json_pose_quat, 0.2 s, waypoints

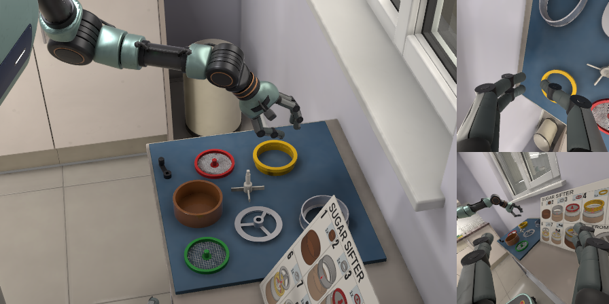R 451 -189 245, 34 94 -7, 88 -34 -34, 126, tips 0 -75 146, 12 74 147, -12 74 147. L 523 441 158, 54 22 -81, -69 -43 -58, 23, tips 0 21 145, 12 -19 146, -12 -19 146. Camera 648 -853 1266, -14 72 -67, 98 19 0
{"right": {"position": [0.451, -0.189, 0.245], "rotation": [0.481, -0.663, -0.311, -0.482], "gripper": 0.126, "thumb": [0.000, -0.075, 0.146], "index": [0.012, 0.074, 0.147], "middle": [-0.012, 0.074, 0.147]}, "left": {"position": [0.523, 0.441, 0.158], "rotation": [0.244, -0.825, 0.473, -0.190], "gripper": 0.023, "thumb": [0.000, 0.021, 0.145], "index": [0.012, -0.019, 0.146], "middle": [-0.012, -0.019, 0.146]}}

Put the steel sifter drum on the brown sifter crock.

{"right": {"position": [0.450, -0.189, 0.246]}, "left": {"position": [0.558, 0.417, 0.158], "rotation": [0.175, -0.909, 0.269, -0.264], "thumb": [0.000, 0.021, 0.146], "index": [0.012, -0.020, 0.147], "middle": [-0.012, -0.020, 0.147]}}
